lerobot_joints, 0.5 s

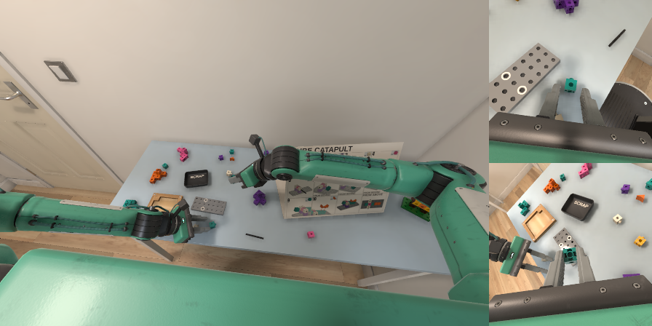R joints 69 30 -88 119 57 -48 41, 473 79 983, 19 68 -71, 82 -50 -27, 19. L joints 62 68 -118 130 9 -21 -138, 361 185 823, 33 -61 -72, -89 -45 -3, 32. Torso joints 695. Base. Head 6 50. Camera 131 10 1481, 64 7 -77, 11 -99 0
{"right_j1.pos": 69.0, "right_j2.pos": 30.1, "right_j3.pos": -87.8, "right_j4.pos": 119.4, "right_j5.pos": 56.7, "right_j6.pos": -48.0, "right_j7.pos": 41.3, "right_grip.pos": 17, "left_j1.pos": 62.5, "left_j2.pos": 68.2, "left_j3.pos": -117.7, "left_j4.pos": 130.3, "left_j5.pos": 8.6, "left_j6.pos": -21.3, "left_j7.pos": -138.2, "left_grip.pos": 29, "t1.pos": 694.6, "forward.pos": 0.0, "left.pos": 0.0, "turn_left.pos": 0.0, "pan.pos": 6.2, "tilt.pos": 50.0}

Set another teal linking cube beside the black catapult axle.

{"right_j1.pos": 62.5, "right_j2.pos": 18.4, "right_j3.pos": -97.3, "right_j4.pos": 106.5, "right_j5.pos": 43.9, "right_j6.pos": -38.9, "right_j7.pos": 27.1, "right_grip.pos": 0, "left_j1.pos": 62.4, "left_j2.pos": 68.2, "left_j3.pos": -117.7, "left_j4.pos": 130.3, "left_j5.pos": 8.5, "left_j6.pos": -21.3, "left_j7.pos": -138.1, "left_grip.pos": 29, "t1.pos": 695.3, "forward.pos": 0.1, "left.pos": 0.1, "turn_left.pos": 0.0, "pan.pos": 6.2, "tilt.pos": 50.0}
